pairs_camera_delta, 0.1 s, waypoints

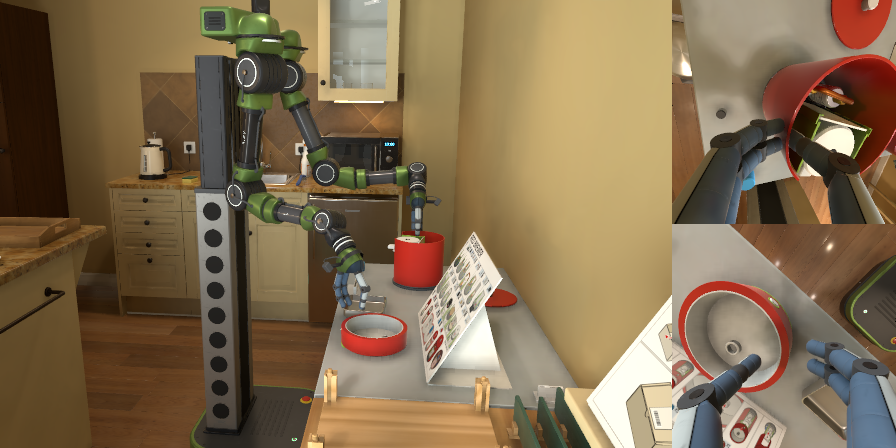R 49 218 1558, 10 99 10, -63 -1 78, 49, tips 0 -34 146, 12 32 147, -12 32 147. L 294 31 2034, -3 100 -9, -9 -9 -99, 0, tips 0 7 145, 12 -7 146, -12 -7 146. Base. Camera 656, 1 -97 -23

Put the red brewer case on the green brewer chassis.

R: position x=+0 y=+1 z=+0 grip=-1 thumb thumb_x=+0 thumb_y=+0 thumb_z=+0 index index_x=+0 index_y=+0 index_z=+0 middle middle_x=+0 middle_y=+0 middle_z=+0 | L: position x=-1 y=+3 z=+1 rotation rx=-0.1 ry=+0.0 rz=-0.2 thumb thumb_x=+0 thumb_y=-29 thumb_z=-19 index index_x=+0 index_y=+24 index_z=-14 middle middle_x=+0 middle_y=+22 middle_z=-11 | base forward=+0 left=+0 turn_left=+0.0
